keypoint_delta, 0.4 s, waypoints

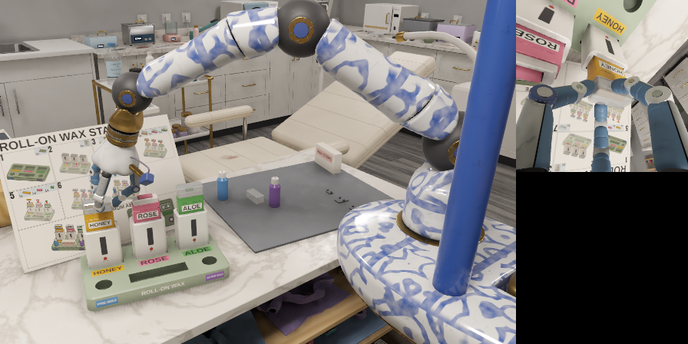R -311 443 871, -33 94 10, -87 -27 -41, 25, tips 0 -18 144, 17 12 146, -20 10 144. Base. Camera 622, 0 39 92, 100 -1 0

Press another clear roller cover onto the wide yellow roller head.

R498509501488496491518506506t500527484i464477469m537480472 B500500500
